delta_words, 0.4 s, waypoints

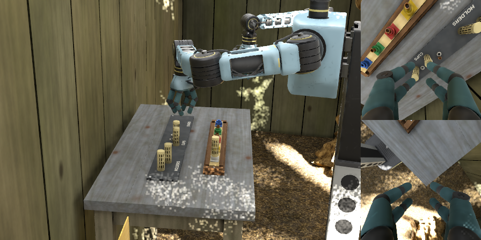R 291 556 2069, 0 100 0, -66 0 75, 34, tips 18 -25 131, 19 25 131, -19 25 131, -19 -26 131. L 14 592 1707, 0 100 1, -77 1 -64, 22, tips 19 19 131, 19 -19 131, -19 -19 131, -19 19 131. Base. Camera 734, 0 35 94, 100 -1 0

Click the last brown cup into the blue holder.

R right 0 tipaway 0 open 1t500500500i500500500m500500500r500500500 L left 50 down 8 near 29 ccw 25 open 1t500500500i500500500m500500500r500500500 B500500500
